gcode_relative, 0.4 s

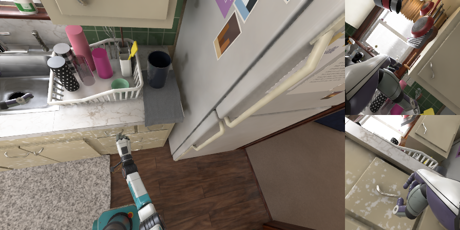R 544 -86 102, 79 21 -57, 58 0 81, 13, tips 17 25 104, 17 70 105, 6 36 86, -9 31 79, -19 32 70. L 556 125 649, 70 -71 -7, -70 -67 -25, 93, tips 15 10 122, 21 -103 119, 4 -105 123, -13 -106 119, -28 -101 98. Camera 226 -192 1064, 40 -24 -89, -19 -97 18

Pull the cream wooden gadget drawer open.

T1 G91 G1 X19.4 Y3.2 Z-14.6
